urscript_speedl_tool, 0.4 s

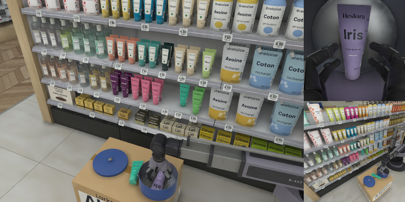R 34 1012 821, 1 100 3, -96 0 29, 58, tips 18 -37 147, 18 37 147, -18 37 147, -18 -37 147. Camera 1353, 0 55 84, 100 0 0

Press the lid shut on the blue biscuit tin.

speedl(in_tool([-0.004, 0.000, -0.102, 0.00, -0.01, 0.00]), a=5)
rq_move(138)
set_thumb([0.000, 0.000, 0.000])
set_index([0.000, 0.000, 0.000])
set_middle([0.000, 0.000, 0.000])
set_ring([0.000, 0.000, 0.000])
